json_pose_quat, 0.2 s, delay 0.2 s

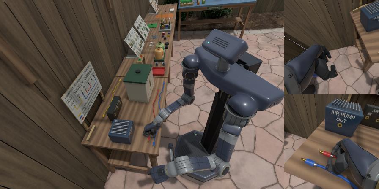R 487 -73 797, 23 40 -89, 86 -52 -1, 9, tips 19 27 108, 18 59 108, 6 44 75, -10 40 66, -21 39 60. L 537 239 966, -3 -17 -98, -98 19 0, 15, tips 17 -26 107, 17 -68 108, 6 -43 74, -10 -40 66, -21 -39 60. Base. Camera 594 502 1868, -14 -69 -71, -93 33 -14
{"right": {"position": [0.487, -0.073, 0.797], "rotation": [0.121, -0.847, -0.477, -0.202], "gripper": 0.009, "thumb": [0.019, 0.027, 0.108], "index": [0.018, 0.059, 0.108], "middle": [0.006, 0.044, 0.075], "ring": [-0.010, 0.040, 0.066], "little": [-0.021, 0.039, 0.060]}, "left": {"position": [0.537, 0.239, 0.966], "rotation": [0.067, 0.633, -0.769, 0.056], "gripper": 0.015, "thumb": [0.017, -0.026, 0.107], "index": [0.017, -0.068, 0.108], "middle": [0.006, -0.043, 0.074], "ring": [-0.010, -0.040, 0.066], "little": [-0.021, -0.039, 0.060]}, "base": [0.000, 0.000, 0.000]}

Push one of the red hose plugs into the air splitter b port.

{"right": {"position": [0.488, -0.074, 0.792], "rotation": [0.115, -0.848, -0.476, -0.203], "gripper": 0.005, "thumb": [0.017, 0.027, 0.107], "index": [0.019, 0.051, 0.107], "ring": [-0.010, 0.040, 0.067]}, "left": {"index": [0.017, -0.067, 0.108], "little": [-0.021, -0.039, 0.059]}}
